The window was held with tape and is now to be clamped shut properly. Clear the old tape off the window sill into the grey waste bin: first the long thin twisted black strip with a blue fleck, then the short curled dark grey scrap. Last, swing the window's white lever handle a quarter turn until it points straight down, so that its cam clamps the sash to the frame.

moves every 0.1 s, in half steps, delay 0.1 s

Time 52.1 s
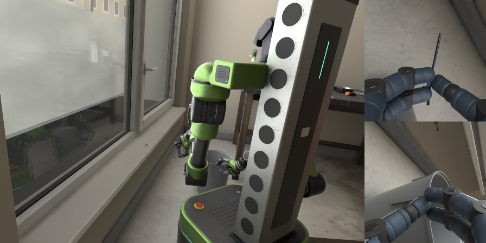C517 R574669584436531570501409542000t500497644i512507642m488507642e648627475 L518668609485597520445476580000t500515645i512501640m488501639e531640501

L627474514493510495500
L628478512493510495500
L630480512495510496500
R500498500 L629482510495510496500
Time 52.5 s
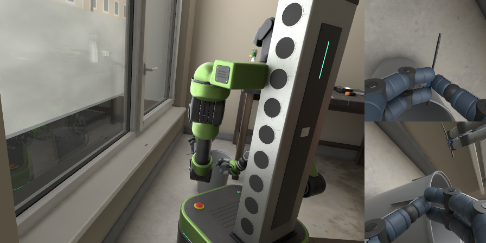C517 R574669584436531570502409542000t500497644i512507642m488507642e648627475 L539663611489598517449480584000t500515645i512501640m488501639e538637507

L628484512495510496500
L621488513495508496500
L605502519495508496500
L583518525497506497500
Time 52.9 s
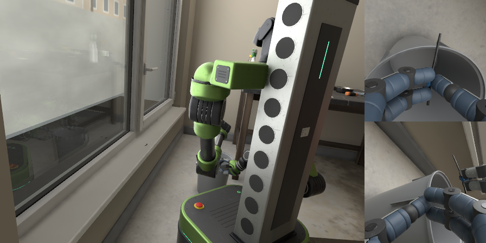C517 R574669584436531570501409542000t500497644i512507642m488507642e648627475 L561660614491599515454483587000t500515645i512501640m488501639e546633512

L557536529497506497500
L535546530
L519550532
L513550532501502498500
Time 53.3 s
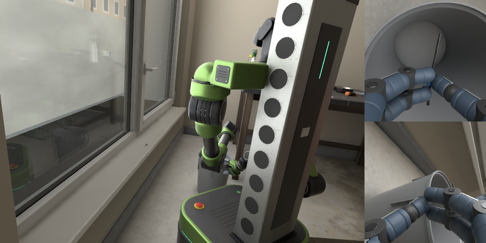C517 R574669584436531570502409542000t500497644i512507642m488507642e647627475 L573665618493599513457486589000t500515645i512501640m488501639e551629518

L508550532
L507548529501502498500
L505534519
L502516510
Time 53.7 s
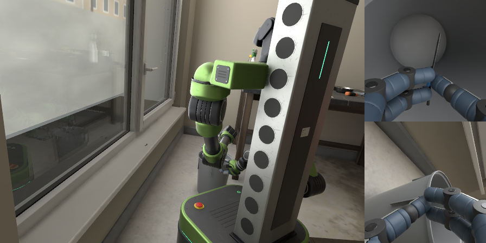C517 R574669584436531570502409542000t500497644i512507642m488507642e647627475 L575674624494599512457486589000t500515645i512501640m488501639e553626522

hold
L500498500
hold
Lt500497499i500502499m500502500
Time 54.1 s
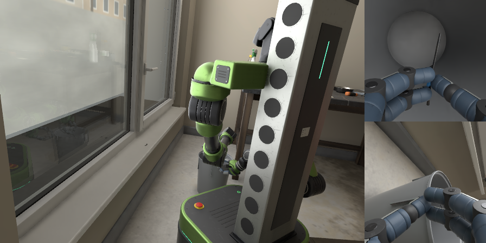C517 R574669584436531570501409542000t500497644i512507642m488507642e648627475 L575676625494599513458486590000t500515645i512501640m488501639e553625523

Lt500499500i500501500m500501500
Lt500501500i500499500m500499500
Lt500502500i500498500m500498500
Lt500504500i500496500m500496500
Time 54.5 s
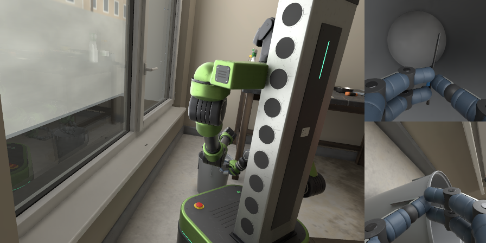C517 R574669584436531570501409542000t500497644i512507642m488507642e648627475 L575676625494599513458486590000t500515645i512501640m488500640e553625523

Lt500505500i500494501m500494501
Lt500513500i500480504m500481504
Lt500518500i500475505m500474506
Li500474504m500474505
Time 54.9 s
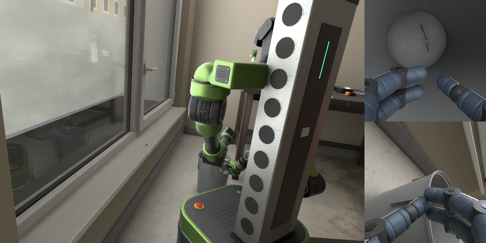C517 R574669584436531570501409542000t500497644i512507642m488507642e648627475 L575676625494599513458486590019t500525645i512489643m488488642e553625523

Li500482503m500482503
Li500489501
Li500495501m500495501
hold
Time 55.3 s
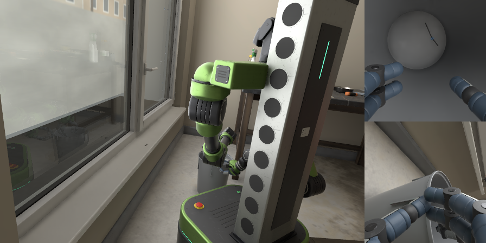C517 R574669584436531570501409542000t500497644i512507642m488507642e647627475 L575676625494599513458486590052t500536645i512467646m488467646e553625523

Li500499500
Li500499500
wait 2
R501496498 L500494500
R501484498e500484500 L500482500e501482503
R500466500e500466500 L500466500e502464501
R500446500e502450501 L500446500e500448500
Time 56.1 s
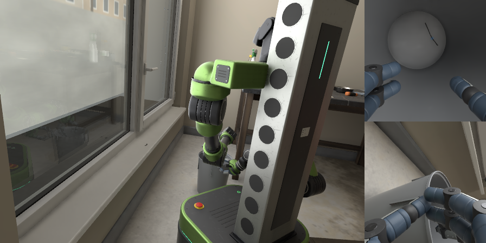C517 R574668584436531570501409542000t500497644i512507642m488507642e648626475 L575675625494599513458486590054t500536645i512465646m488465647e553624523

R500434500e502446501 L499436497e500444500
R501434498e500446500 L499434497e500446500
R500440500e500448500 L499440497e500446500
R500444500e500448500 L500444500e501446503
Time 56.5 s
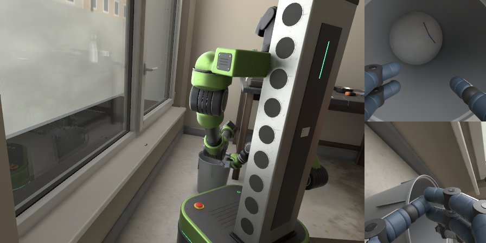C517 R574657584436531570501409542000t500497644i512507642m488507642e648617475 L575665625494599513458486590054t500536645i512465646m488465647e553616523

R498448499e502448501 L500448500e501446503
R499450497e502448501 L500450500e501446503
R499462497e502450501 L499460497e500448500
R501476498
